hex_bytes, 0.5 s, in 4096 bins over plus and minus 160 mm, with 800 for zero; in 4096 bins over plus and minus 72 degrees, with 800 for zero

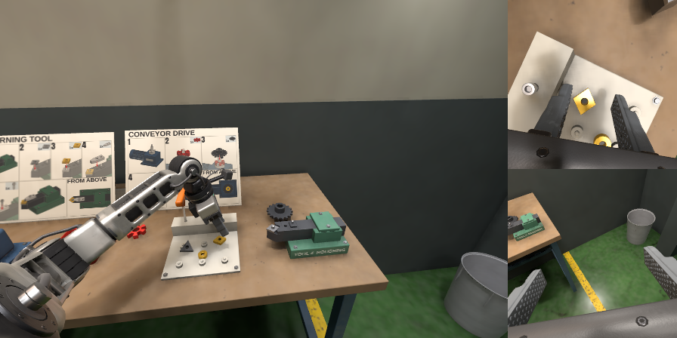R 340 69 -187, 32 47 82, 95 -12 -30, 110. L -92 424 489, 34 93 12, 34 0 -94, 45. Base. Head 36 26. Camera 495, 0 44 90, 100 0 0

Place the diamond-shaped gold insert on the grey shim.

8008008008008008000007627D087F7ED7EB84A97B800800800800800
